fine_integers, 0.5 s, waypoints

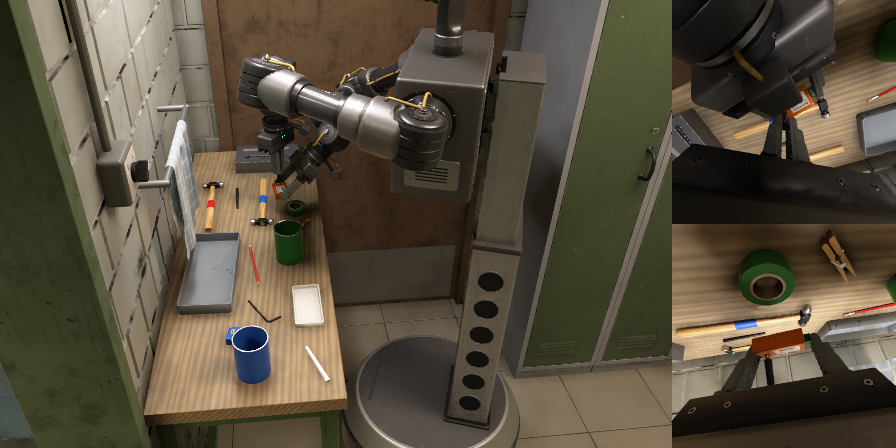R 481 -60 84, 64 36 -68, -49 87 0, 69. L 495 -78 136, 0 -1 -100, 27 96 -1, 7. Base. Camera -58 1333 971, 22 -80 -56, -97 -26 -1
48143,-5967,8447,-5932,22577,2535,6897,49473,-7757,13629,4233,31084,-93,710,0,0,0

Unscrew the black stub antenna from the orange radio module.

48232,-5988,8450,-5886,22582,2586,5900,49470,-7802,13586,4255,31064,-128,2210,-23,1,11
